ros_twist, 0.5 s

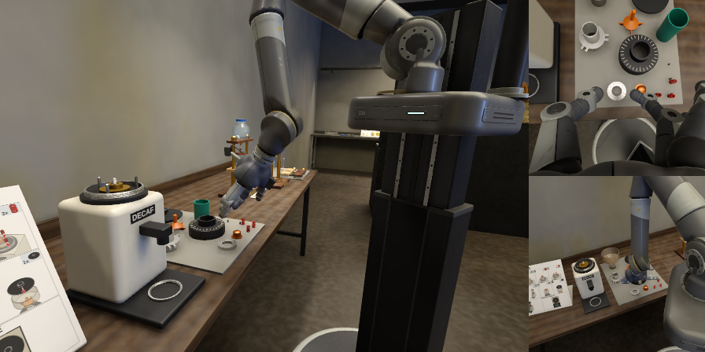R 380 -284 133, 27 -45 -85, -83 -56 4, 46, tips 0 -36 175, 30 124 157, 0 33 178, -30 124 157. Base. Camera 712 381 388, -54 -81 -21, -84 55 3

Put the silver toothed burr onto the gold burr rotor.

twist: {linear: {x: -0.018, y: 0.001, z: -0.098}, angular: {x: -0.01, y: -0.08, z: -0.11}}
gripper: {position: 0.046}
thumb: {thumb_x: 0.000, thumb_y: 0.000, thumb_z: 0.000}
index: {index_x: 0.000, index_y: 0.000, index_z: 0.000}
middle: {middle_x: 0.000, middle_y: 0.000, middle_z: 0.000}
ring: {ring_x: 0.000, ring_y: 0.000, ring_z: 0.000}
cmd_vel: {linear: {x: 0.000, y: 0.000}, angular: {z: 0.000}}
